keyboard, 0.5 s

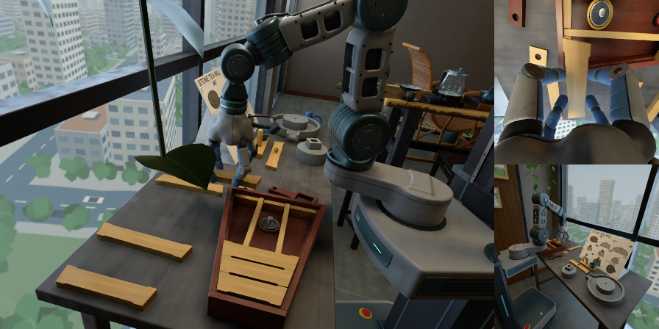R -12 369 655, -1 100 0, -82 0 -57, 57, tips 0 -38 157, 38 0 157, 0 38 157, -38 0 157. Base. Camera 482, 5 46 89, 100 -10 0

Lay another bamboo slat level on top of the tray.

> d73 f4 s119 q3 x15
